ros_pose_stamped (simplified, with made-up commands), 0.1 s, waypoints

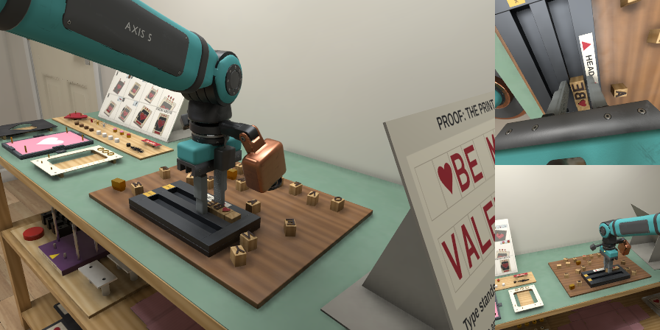R 713 -75 44, 0 0 -100, 95 -32 0, 33. Camera 192 -351 351, 86 34 -37, 38 -92 3
pose: {position: {x: 0.7128, y: -0.0753, z: 0.0440}, orientation: {x: -0.813, y: -0.583, z: -0.001, w: 0.000}}
gripper: {position: 0.0327}

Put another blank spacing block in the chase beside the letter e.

pose: {position: {x: 0.7128, y: -0.0753, z: 0.0540}, orientation: {x: -0.815, y: -0.580, z: -0.001, w: -0.001}}
